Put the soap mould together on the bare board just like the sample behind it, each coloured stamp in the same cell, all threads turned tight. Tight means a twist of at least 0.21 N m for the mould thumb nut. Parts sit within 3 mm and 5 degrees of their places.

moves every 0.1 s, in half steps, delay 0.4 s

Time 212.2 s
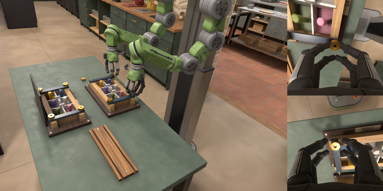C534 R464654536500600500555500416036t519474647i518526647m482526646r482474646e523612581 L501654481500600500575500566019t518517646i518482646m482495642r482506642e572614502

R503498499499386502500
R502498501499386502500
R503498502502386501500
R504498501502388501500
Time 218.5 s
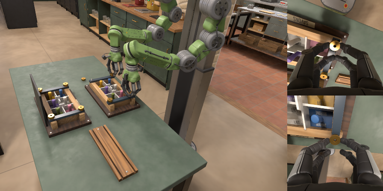C534 R468656539500600499434500575023t518481647i518520647m482520647r482480646e530600586 L495655481500600499569499428019t518517646i518481646m482495642r482506642e568610501

R501500496500516500500t500510497i500486495m500489496r500511496 L510500521500622500500i499522490
R502498497500520500500t500520492i500473488m500476488r500523489 L514500519500624500500i499521491
R504498498500522500500t500526488i500465481m500470481r500530482 L516498516501624498500i499521491r500491496
R505498496500530500500t500523489i500468483m500480488r500520488 L520498513501622498500t500483493i499522490m500509495
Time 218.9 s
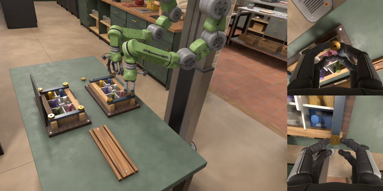C534 R468656539500600499435500576023t518481647i518519647m482516646r482484646e530600586 L494655485500600499490499401019t518518647i518483646m482495642r482506642e568607502

R503498495500536500500t501522490i500470485m500483491r500517491 L522498510500622500500i499522490r500490495
R505498496500534500500t501520492i500472487m500485493r500515493 L523498506500622500500t500484493i499522490
R504498498502528501500t502519492i500473488m500486493r500514493 L523498501500624500500i498522490
R504498498500522500500i500474488m500487493r500513493 L523498499500622500500t500483493i498522490
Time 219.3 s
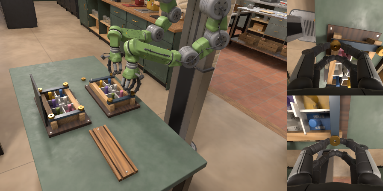C534 R468656538500600500446500584018t518483646i518517646m482505642r482495642e529601585 L496655488500600500417500444019t519518647i518483646m482495642r482506642e570605503

R504498498500516500500t502518493i500475489m500488494r500512494 L521498495498622499500i499522490
Rt502517493i499476490m500489495r500511495 L518498491498622499500i499523490m500510495
Ri499476490m500490495r500510495 L516498487500620500500i499523490
Rt502516494i499477491r500509496 L513498487500602500500i499523490
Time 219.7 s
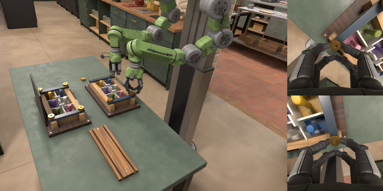C534 R468656537500600500465500594019t517483646i518518646m482505642r482494642e529602585 L500655488499600500404499526019t519518647i518483646m482495642r482506642e574602504

Rt502515494i499478491m500491496 L508498491500576500500i499523490m500509495
Ri499478491m500492496r500508496e498502499 L508498496498544499500i499523489e500480500
Rt502514494i499479491 L506498499i499523490m500509496e500486500
R503498502499504502500i498479492m500493497r500507497 Le500494500
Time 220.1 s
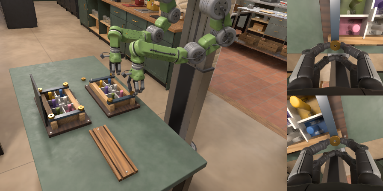C534 R468656537500600500469500595020t517483647i518518647m482505642r482494643e529602585 L502656486500600500455500589019t519518647i518483646m482495642r482506642e577599504

Rt502514495i498480492
Ri498480492 Lt499485494i499522490r500491496
Rt501511497i498485495m500495498r500505498
Rt500504498i499495498m500498499r500502499
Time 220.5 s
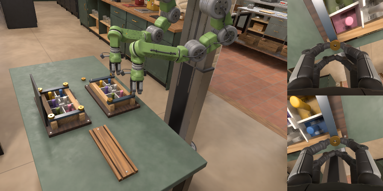C534 R468656537500600500469500595020t517483647i518518647m482505643r482494643e529602585 L503656485500600500481500598019t519517646i518482646m482495642r482506642e578596504

Rt500499500i500501500m500501500r500499500
Ri500501500m500501500r500499500
Rt500498500i500501500m500502500r500498500 Li499521491m500508496r500492496
Rt500498500i500502500m500502500r500498500 Li499521491
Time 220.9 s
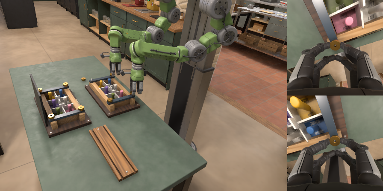C534 R468656537499600500470500595020t517482647i518519647m482506643r482494643e529602585 L503656485500600500481500598019t519517646i518482646m482495642r482506642e578596504

Rt501494500i500505500m500508501r500492501 Li499521491
Rt501494499i500506499m500513502r500488502
Rt501497500i500503500m500513503r500488503
Rm500510502r500491502
Rt501501500i500499500m500506501r500494501
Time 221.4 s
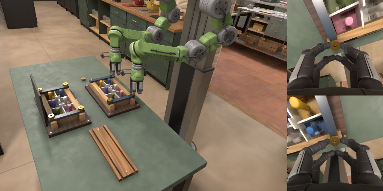C534 R468656537499600500471500596026t516479647i518521647m482508643r482491643e529602585 L503656485500600500481500598019t519517646i518482646m482495642r482506642e578596504

hold
Rm500502501
hold
hold
